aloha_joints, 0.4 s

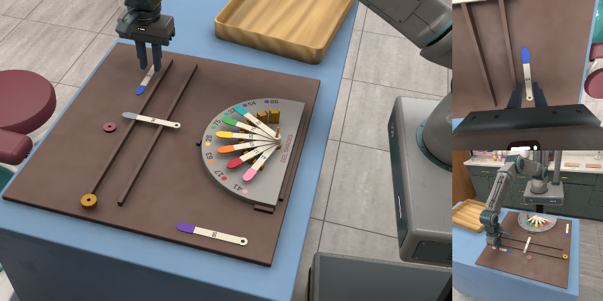R joints 21 59 9 61 -10 62 -93, 699 -187 920, -1 0 -100, 99 -14 -1, 22. Torso joints 564. Camera 401 770 1657, 9 -69 -71, -99 -14 2
[0.364, 1.024, 0.165, 1.064, -0.166, 1.073, -1.629, 0.20, 0.564]

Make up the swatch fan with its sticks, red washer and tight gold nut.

[0.367, 1.048, 0.170, 1.058, -0.166, 1.053, -1.639, 0.20, 0.564]
